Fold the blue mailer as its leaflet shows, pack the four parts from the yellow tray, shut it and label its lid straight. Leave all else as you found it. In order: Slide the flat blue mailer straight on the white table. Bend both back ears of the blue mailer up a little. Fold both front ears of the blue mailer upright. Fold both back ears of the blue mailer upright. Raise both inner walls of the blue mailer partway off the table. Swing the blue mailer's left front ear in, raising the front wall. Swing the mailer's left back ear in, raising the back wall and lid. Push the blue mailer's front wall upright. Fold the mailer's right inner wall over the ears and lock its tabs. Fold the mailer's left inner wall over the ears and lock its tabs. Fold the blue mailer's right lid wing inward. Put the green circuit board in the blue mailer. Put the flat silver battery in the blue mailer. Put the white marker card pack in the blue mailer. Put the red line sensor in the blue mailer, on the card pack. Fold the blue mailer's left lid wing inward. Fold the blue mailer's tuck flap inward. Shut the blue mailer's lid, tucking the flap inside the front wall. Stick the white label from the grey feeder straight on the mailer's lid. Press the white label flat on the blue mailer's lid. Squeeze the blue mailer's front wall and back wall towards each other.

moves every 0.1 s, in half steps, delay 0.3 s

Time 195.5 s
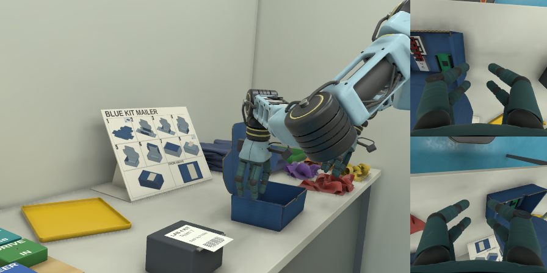C508 R603569566459590486453466419030t519477631i519523631m481523631r481477631e689488603 L534570502499599512452510413031t518524631i519476631m481477631r481523631e549520420

R505498491500504500500 L493498502502504501500 B499493510
R504500493500504500500 L495498503502504501500 B499494509
R504500493500504500500 L495498503500504500500 B499495507
L498500501500504500500 B500496506
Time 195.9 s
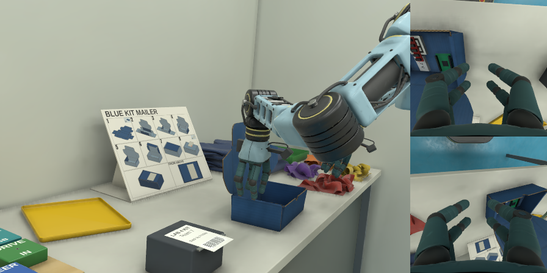C508 R603569567459590486453466419030t519477631i519523631m481523631r481477631e688488607 L533570502499599512452510413031t518524631i519476631m481477631r481523631e553520421

R502498494500502500500 L498500501 B500496505
R501498496500502500500 L498500501 B500497504
R501498496
B500499501
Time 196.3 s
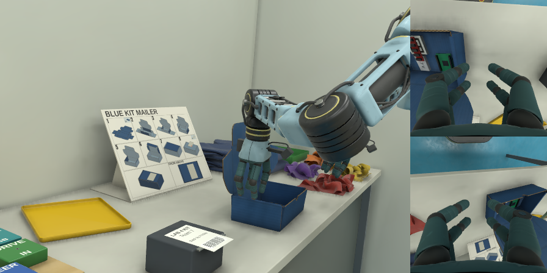C508 R604569566459590486453466419030t519477631i519523631m481523631r481477631e686488610 L533570502499599512452510413031t518524631i519476631m481477631r481523631e555520422

R501500496
hold
hold
hold
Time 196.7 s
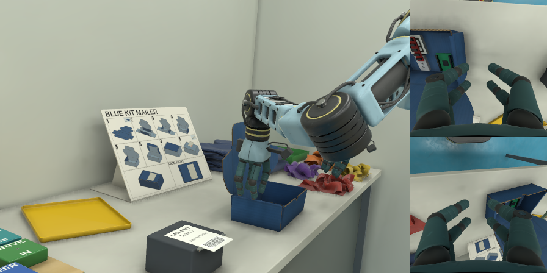C508 R603569567459590486453466419030t519477631i519523631m481523631r481477631e686488611 L533570503499599513452511413031t518524631i519476631m481477631r481523631e556520422

R463506491516500503500t500501500i500499500m500499500r500502500 L479500500511496493500t500506500i500494500m500493500r500507500
R424512481532502505500t500504499i500494499m500494499r500507498 L456498499522492484500
R391516475544504507500t499500500i500500501m500500501r500501500 L437498500532488478500
R381514472550504509500t500500501i500500501m500501500r500499500 L432498498534486477500i500497500
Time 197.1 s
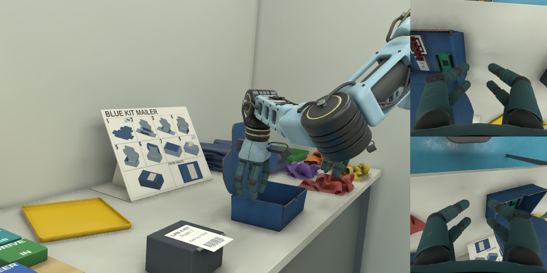C508 R603569567459590486453466419030t519477631i519523631m481523631r481477631e686489611 L533570503499599513452511413032t518524631i519476631m481477631r481523631e556520422

R382516475550504509500t500499501 L432500498534486479500
R390522477548504515500i500501500m500501500 L434498499536486479500
R405538488543504524500 L435498499536486479500
R422554501536504532500r500499500 L435498501536484479500
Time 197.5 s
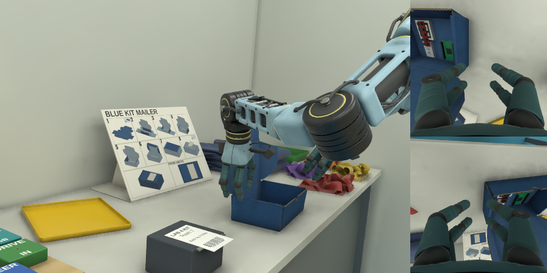C508 R586572564456589508453484413028t518478631i519522631m481522631r481479631e673510607 L523570503510595529461531413043t518530631i519470631m481470631r481530631e556519421

R435570516530502538500 L437498502534486479500
R440576526526500539500 L437498502532486478500
R453562523518498531500e485520474 L437498502532486476500
R468540517511498520500 L439498502532486478500
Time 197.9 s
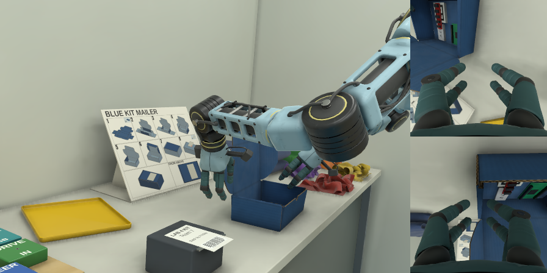C508 R569579563445578530452499413028t518478631i519522631m481522631r481478631e658525596 L512570504519585549473553419044t518530631i519470631m481470631r481530631e556519422

R485518508 L458500502523490486500
hold
hold
hold
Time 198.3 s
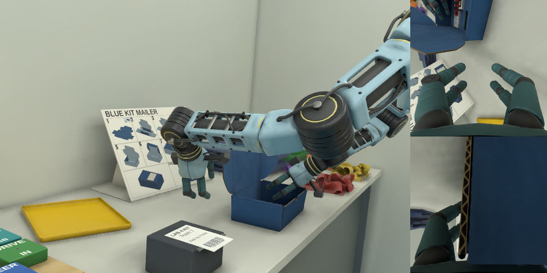C508 R561588567434565537452500412028t518478631i519522631m481522631r481478631e655529591 L501569504525571566488570430044t518530631i519470631m481470631r481530631e554520429

hold
hold
R499500502
L502498501
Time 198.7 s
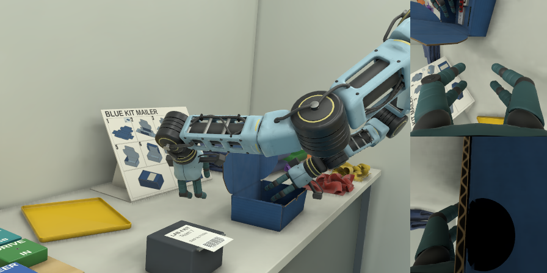C508 R560589567433564537452500412028t518478631i519522631m481522631r481478631e655529591 L499569505525568569490572432044t518530631i519470631m481470631r481530631e553520432

L503496503
hold
hold
hold
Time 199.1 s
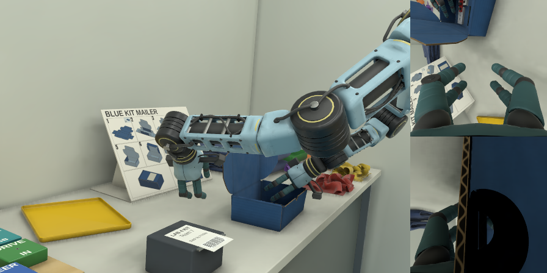C508 R560589567433564537452500412028t518478631i519522631m481522631r481478631e655529591 L499570505525568568490572432044t518530631i519470631m481470631r481530631e553520432

R502500501t500506500i500495500m500495500r500505500 L509502511
R504504501 L514504521
R504508501t500506500i500495500m500495500 L518506529
R504512501t500506500i500495500m500495500r500505500 L520504531
R502514501t500506500i500495500m500495500 L520506531
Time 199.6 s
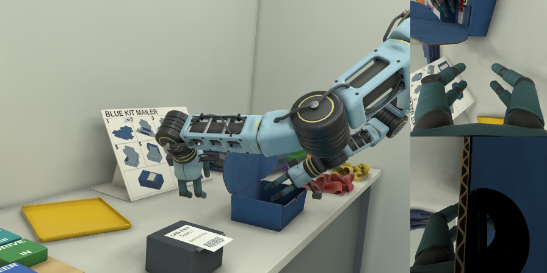C508 R560589567433564537452500412026t518479632i519521631m481522631r481479631e655529591 L500569505525568568490572432044t518530631i519470631m481470631r481530631e553520432

R502516501t500506500i500495500m500495500r500504500 L520506531
Rt500502499i500495500m500495500r500505500 L520506531
Rt500501499i500495500m500495500 L520506529
Ri500494500m500495500r500505500 L533502508
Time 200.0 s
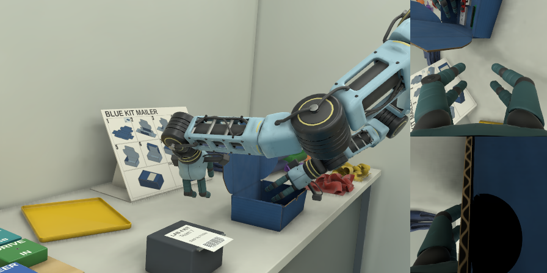C508 R560590567433565537452500412012t518487632i519515631m481515631r481485631e655529590 L503571510525569568489572432044t518530631i519470631m481470631r481530631e554521434

Rt500502499i500498499m500499499r500501499 L544498486
Rt500510496i500487494m500488494r500513494 L552494472500496500500
Rt500518492i500477486m500477487r500524487 L552492474500494500500
Rt500522489i500470481m500471482r500530482 L554494481500486500500
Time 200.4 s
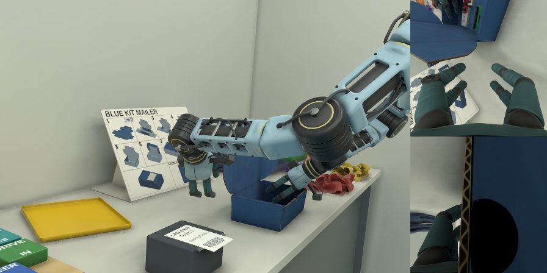C508 R560591567434567536452500412007t518488631i519511632m481511631r481488631e655529590 L506572515525569568490572432044t518530631i519470631m481470631r481530631e555523435

Rm500471482r500528483 L555494490499480502500
L557494499498476501500
L559494505498476499500
L556494515498476499500
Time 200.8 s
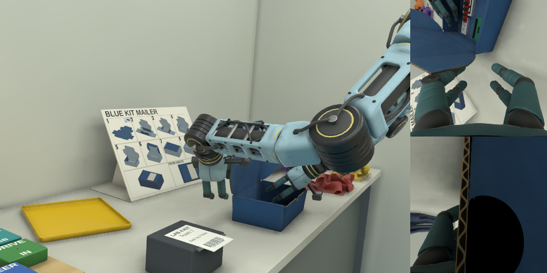C508 R560591567434567535452500412003t518490631i519509631m481510631r481490630e655529590 L515571510522569569492572431043t518530631i519470631m481470631r481530631e561525424

L552496522500474500500i500497501
L548496529499474502500
L542496534498474501500i500496501
L536496540498476501500
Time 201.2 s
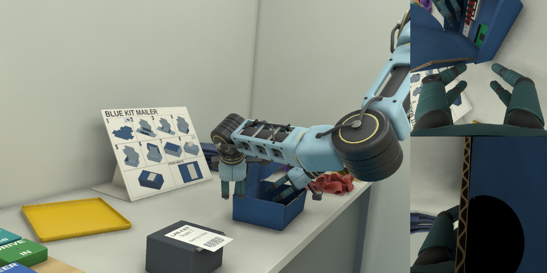C508 R560591567434567535453499412003t518490631i519509631m481510631r481490630e655529591 L523570510511570570502571429042t518530631i519472631m481470631r481530631e568525415

L529498542498478501500
L517500532499484502500
Li500496500
L504500507
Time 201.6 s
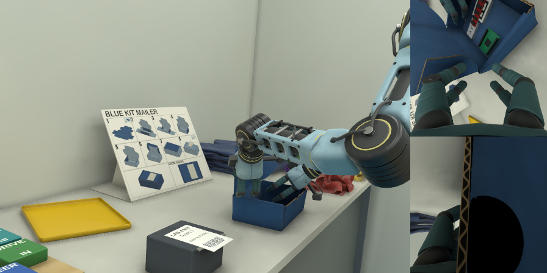C508 R560591567434567535453500412003t518490631i519509631m481510630r481490630e655529591 L530570515500571570513570429042t518530631i519471631m481470631r481530631e573527413

hold
hold
hold
L476496463t500490500i500509500m500510500r500489500
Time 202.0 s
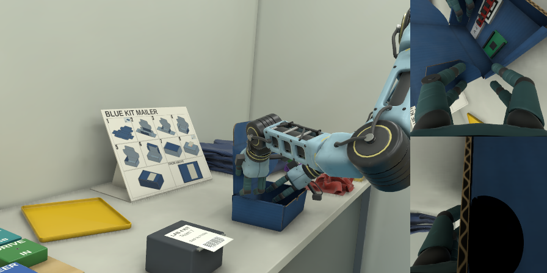C508 R560591567435567535452500412003t518490631i519509631m481510630r481490630e655529590 L532570519494571570517570430043t518530631i519470631m481470631r481530631e575529415

L454488430t500488500i500511500m500511500r500488500
L444462410496506507500t500488500i500512500m500511500r500488500
L455430421491512516500t500490500i500512500m500511500r500489500
L479400452484520524500t500494498i500510497m500510497r500489496
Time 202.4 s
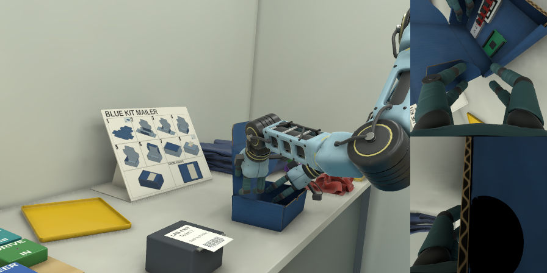C508 R560591567435567535452500412003t518490631i519509631m481510630r481490630e655529590 L531569516494571570517570430034t518524631i519474631m481475631r481525631e574529414

L500382481481524530500t500497500i500503500m500503500r500496500
L513376504480526532500t500495498i500508497m500508497r500491497
L519376518479526533500t500485494i500521490m500521490r500479490
L522390536479526533500t500498499i500503499m500503499r500497499
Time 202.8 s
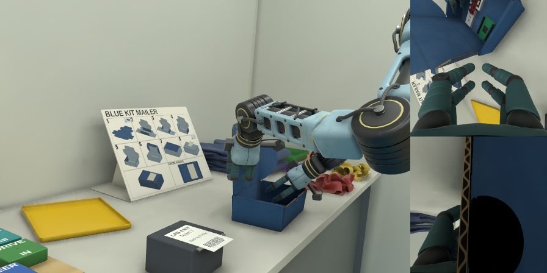C508 R560591567435567536452500412003t518490631i519509631m481510630r481490630e655529590 L524557504492574566505567426010t518513630i519487630m481487630r481512630e571519404

L525408556479526533500t500493497i500511495m500512495r500488494
L525430583479528533500t500502501i500499501m500500501r500500501
L527448604479528533500t500495499i500508497m500509497r500490496
L528462619479528533500t500505503i500493504m500495503r500506503
